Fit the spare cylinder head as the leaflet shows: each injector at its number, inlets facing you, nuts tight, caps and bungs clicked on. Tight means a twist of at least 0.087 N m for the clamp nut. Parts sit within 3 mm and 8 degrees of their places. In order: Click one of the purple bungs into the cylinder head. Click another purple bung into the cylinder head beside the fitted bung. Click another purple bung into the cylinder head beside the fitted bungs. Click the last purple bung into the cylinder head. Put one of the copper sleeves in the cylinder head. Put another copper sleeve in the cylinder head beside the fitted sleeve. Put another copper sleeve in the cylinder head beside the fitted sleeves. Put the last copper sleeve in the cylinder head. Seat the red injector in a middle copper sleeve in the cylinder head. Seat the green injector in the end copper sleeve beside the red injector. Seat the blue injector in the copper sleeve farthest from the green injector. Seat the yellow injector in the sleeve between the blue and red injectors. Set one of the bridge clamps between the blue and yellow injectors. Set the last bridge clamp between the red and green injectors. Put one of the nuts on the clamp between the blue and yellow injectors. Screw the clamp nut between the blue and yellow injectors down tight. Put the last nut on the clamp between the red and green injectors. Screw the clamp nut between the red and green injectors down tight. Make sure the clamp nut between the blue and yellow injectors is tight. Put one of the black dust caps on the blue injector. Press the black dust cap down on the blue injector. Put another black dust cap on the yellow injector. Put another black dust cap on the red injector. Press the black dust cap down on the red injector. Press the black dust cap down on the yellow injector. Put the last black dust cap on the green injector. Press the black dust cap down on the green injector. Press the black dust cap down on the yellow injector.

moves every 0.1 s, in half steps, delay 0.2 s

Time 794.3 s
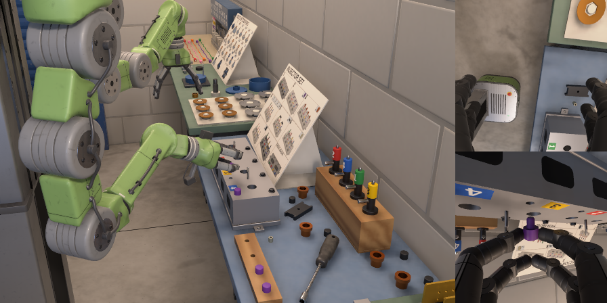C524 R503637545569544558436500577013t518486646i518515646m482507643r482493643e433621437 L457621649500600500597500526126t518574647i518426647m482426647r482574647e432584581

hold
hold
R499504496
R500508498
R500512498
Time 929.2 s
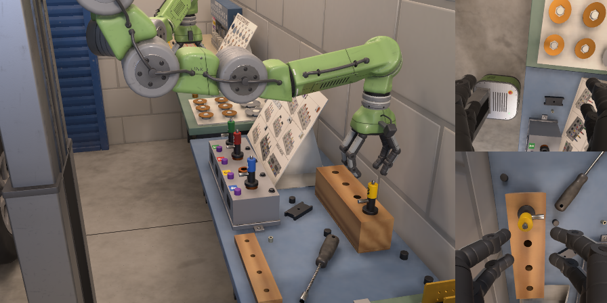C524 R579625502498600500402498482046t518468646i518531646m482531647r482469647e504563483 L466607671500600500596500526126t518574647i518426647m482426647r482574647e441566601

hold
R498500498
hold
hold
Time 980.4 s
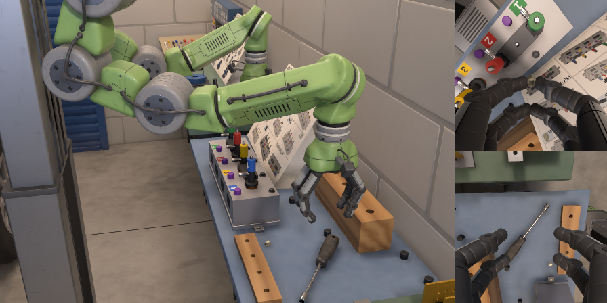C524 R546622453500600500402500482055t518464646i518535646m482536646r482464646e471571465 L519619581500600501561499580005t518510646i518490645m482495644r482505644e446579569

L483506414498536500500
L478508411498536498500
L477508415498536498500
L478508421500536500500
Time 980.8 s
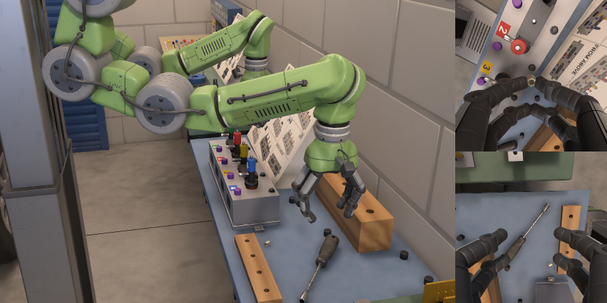C524 R546622453500600500402500482055t518464646i518535646m482536646r482464646e471571465 L517619562500600500582500558005t518510646i518490645m482495644r482505644e443580565

L482508428498536500500
L488508437498536500500
L494506446498532500500
L498506453498524500500
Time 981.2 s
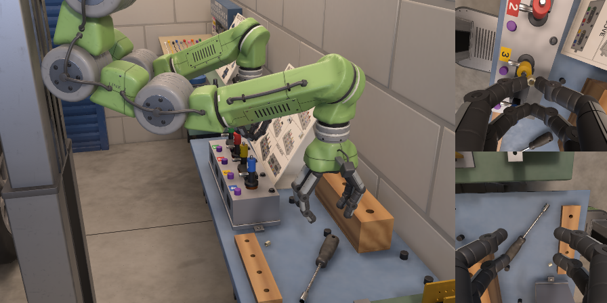C524 R546622453500600500402500482055t518464646i518535646m482536646r482464646e471571465 L513621547500600501593500537005t518510646i518490645m482495644r482505644e441581564

L497504468498514500500
L497500484
L497498497500502498500
Le496478501
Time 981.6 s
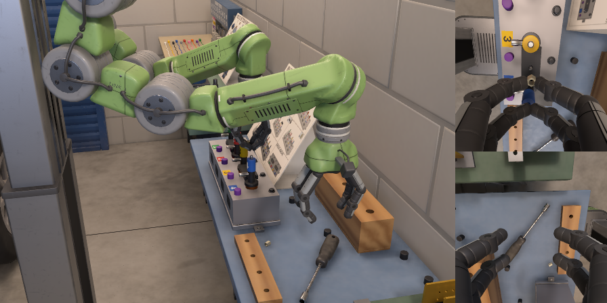C524 R546622453500600500402500482055t518464646i518535646m482536646r482464646e471571465 L513623536500600500598500519005t518510646i518490645m482495644r482505644e443581561

Re502502500 Le497478503
hold
hold
hold
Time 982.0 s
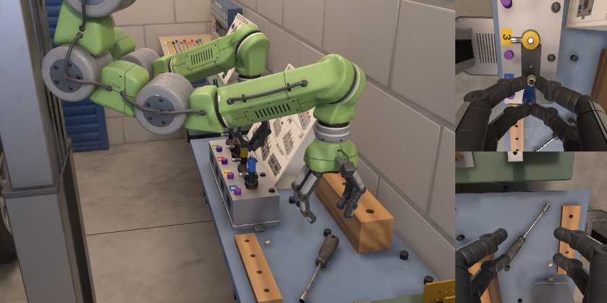C524 R546622453499600500402500482055t518464646i518535646m482536646r482464646e471571465 L513623536500600500598500518005t518510646i518490645m482495644r482505644e442579562

hold
Lm500490503r500510503
Lm500488502r500512502
Lm500483505r500517505
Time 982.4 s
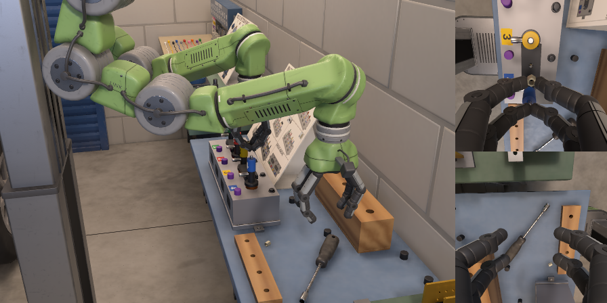C524 R546622453500600500402500482055t518464646i518535646m482536646r482464646e471571465 L513623536500600500598500518005t518510646i518490645m482494644r482505644e442578562

Lm500483504r500517504
Lm500482503r500518503
Lm500482502r500518502
Lm500482501r500518501
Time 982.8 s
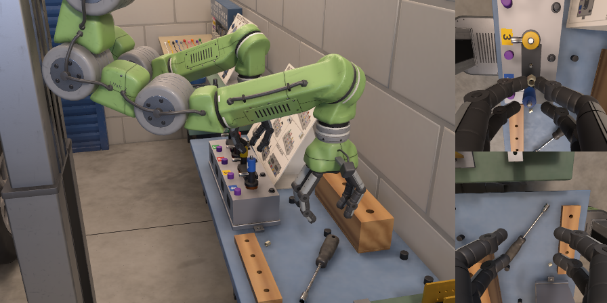C524 R546622453500600500402500482055t518464646i518535646m482536646r482464646e471571465 L513623536500600500598500518005t518510646i518490645m482477649r482523648e442578562

Lm500482500r500518500
Lm500482499r500518499
Lm500482498r500518498
hold
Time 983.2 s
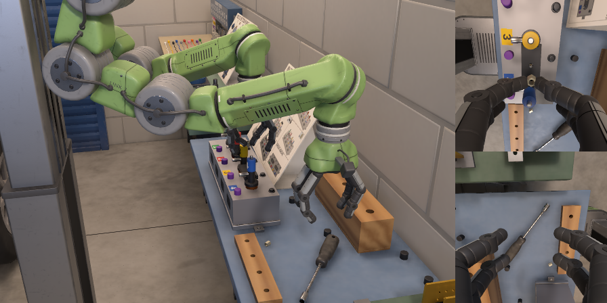C524 R546622453500600500402500482055t518464646i518535646m482536646r482464646e471571465 L513623536500600500598500518005t518510646i518490645m482455650r482545650e442578562

hold
Lm500490498r500510498
Lm500494500r500506500
Lm500495500r500505500
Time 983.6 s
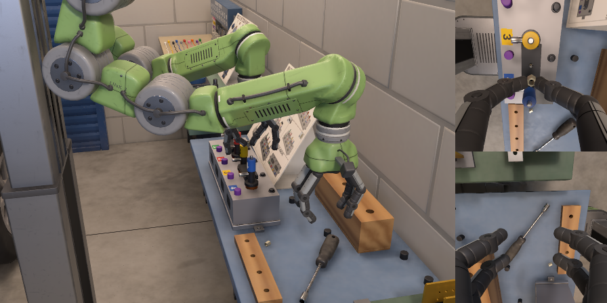C524 R546622453500600500402500482055t518464646i518535646m482536646r482464646e471571465 L513623536500600500598500518005t518510646i518490645m482439648r482561648e442578562

Lm500496500r500504500
Lm500495500r500505500
hold
Lm500495499r500505499
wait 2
L498512500
L498528500
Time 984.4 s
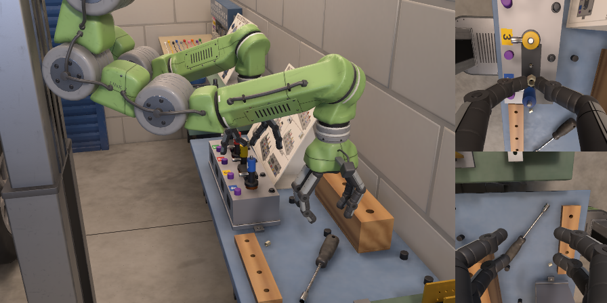C524 R546622453500600500402500482055t518464646i518535646m482536646r482464646e471571465 L513623536500600500598500518005t518510646i518490645m482428647r482572647e442578562

L498538500
L498540502
L498536502
L498530500
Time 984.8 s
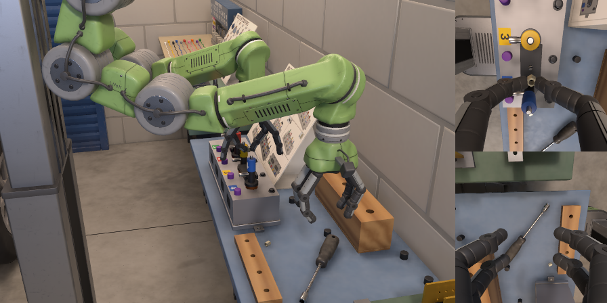C524 R546622453500600500402500482055t518464646i518535646m482536646r482464646e471571465 L513629536500600500598500518005t518510646i518490645m482427647r482573647e442582562

L496518501
hold
hold
hold
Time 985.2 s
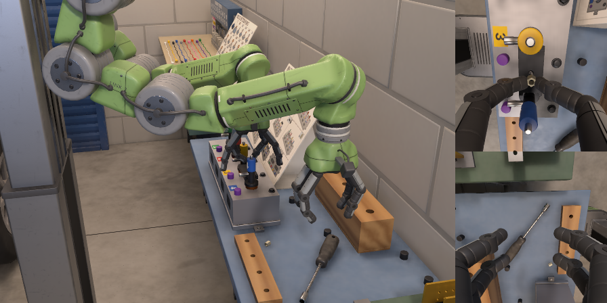C524 R546622453500600500402500482055t518464646i518535646m482536646r482464646e471571465 L513634536500600500598500518005t518510646i518490645m482427647r482573647e441584562

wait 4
L498506500
L498512500
L496512499
L498508498
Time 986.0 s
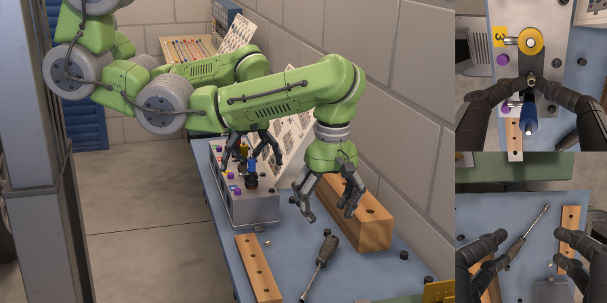C524 R546622453500600500402500482055t518464646i518535646m482536646r482464646e471571465 L513635536500600500598500518005t518510646i518490645m482427647r482573647e441584562

L498508500
L498508500
L498508500498500500500
L498506500
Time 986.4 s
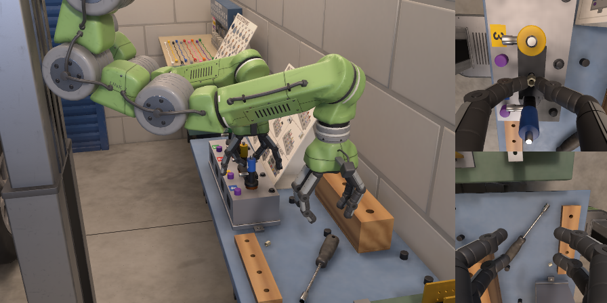C524 R546622453500600500402500482055t518464646i518535646m482536646r482464646e471571465 L513638536500600500598500518005t518510646i518490645m482427647r482573647e441585562

L498506502
L498506500
L498506500
L496506501500504500500
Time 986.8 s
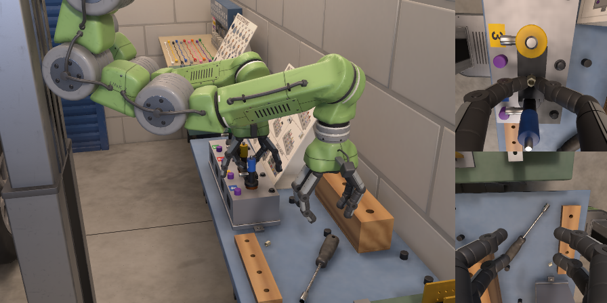C524 R546622453500600500402500482055t518464646i518535646m482536646r482464646e471571465 L513639536500600499598500518005t518510645i518489645m482427647r482573647e441585562

L494506501500522500500
L490506500500542500500
L486506501500558500500
L484504503500566500500
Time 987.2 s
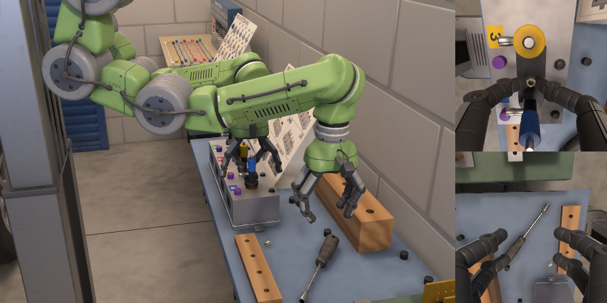C524 R546622453500600500402500482055t518464646i518535646m482536646r482464646e471571465 L513639536500600500599500512005t518509645i518489645m482427647r482573647e440585562

L485504505500572500500
L485506505500572502500
L485504507500570502500
L488504509498564500500
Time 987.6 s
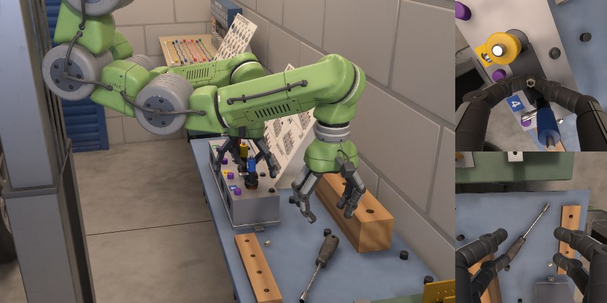C524 R546622453500600500402500482055t518464646i518535646m482536646r482464646e471571465 L510639536500600500592500460005t518509645i518489645m482427647r482573647e438583563

L491506506498540500500
hold
hold
hold
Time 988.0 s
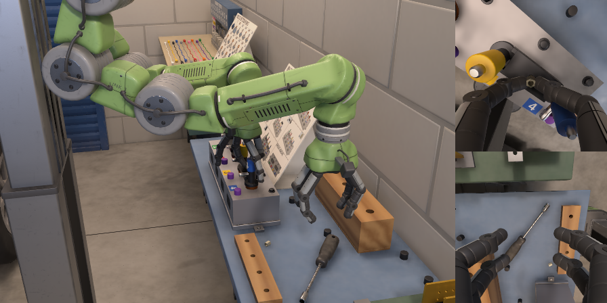C524 R546622453500600500402500482055t518464646i518535646m482536646r482464646e471571465 L508639537500600500572500430005t518509645i518489645m482427647r482573647e436583564

Lt500512500i500492500m500499500r500501500
Lt500514499i500493499
Lt500512498i500493499
Lt500510500i500492500
Lt500502501i500495501
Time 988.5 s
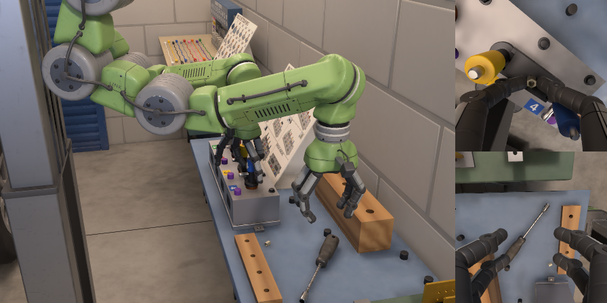C524 R546622453500600500402500482055t518464646i518535646m482536646r482464646e471571465 L508640538500600500572500430015t518516644i518486644m482426647r482574647e436583564

Lt500497502i500495502
Lt500492501i500498503
Lt500486500i500500503
Lt500484499i500502502
